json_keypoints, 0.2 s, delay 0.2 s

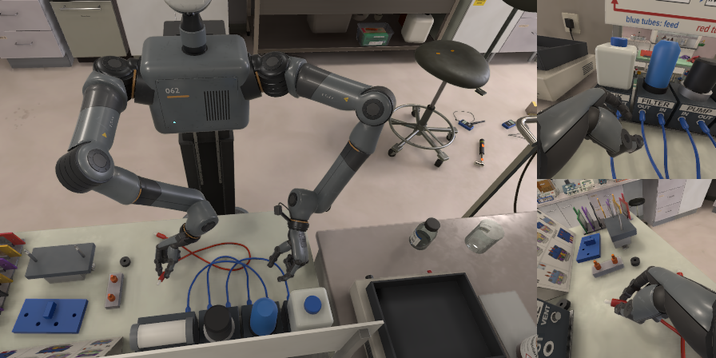R 443 -145 911, 66 -18 -73, -54 -79 -30, 0, tips 25 40 124, 25 65 127, 6 40 65, -13 38 59. L 499 190 951, 27 -61 -74, -91 -41 0, 19, tips 26 -20 124, 26 -72 125, 6 -40 65, -13 -38 59. Base. Camera 918 36 1937, -61 14 -78, 15 99 6
{"right": {"points": [363.2, -122.8, 998.2, 448.0, -136.7, 913.8, 437.1, -152.4, 907.9], "thumb": [25.1, 40.0, 124.3], "index": [25.1, 65.0, 126.8], "middle": [5.6, 40.2, 64.6], "ring": [-13.0, 37.6, 58.8]}, "left": {"points": [465.9, 263.2, 1040.3, 480.6, 181.7, 951.3, 516.4, 197.6, 951.2], "thumb": [25.5, -20.2, 124.0], "index": [25.8, -71.8, 124.9], "middle": [5.6, -40.0, 64.9], "ring": [-13.0, -37.6, 59.0]}, "base": [0.0, 0.0, 0.000]}

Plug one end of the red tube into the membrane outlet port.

{"right": {"points": [380.4, -149.7, 996.5, 466.6, -131.7, 914.2, 460.7, -149.3, 906.7], "thumb": [26.7, 54.7, 119.8], "index": [24.1, 52.3, 123.4], "middle": [5.6, 40.3, 64.5], "ring": [-12.7, 37.7, 58.9]}, "left": {"points": [466.0, 262.9, 1040.2, 480.8, 181.5, 951.1, 516.5, 197.4, 951.0], "thumb": [25.5, -20.3, 124.0], "index": [25.5, -72.4, 124.7], "middle": [5.6, -40.0, 64.8], "ring": [-12.7, -37.6, 59.8]}}
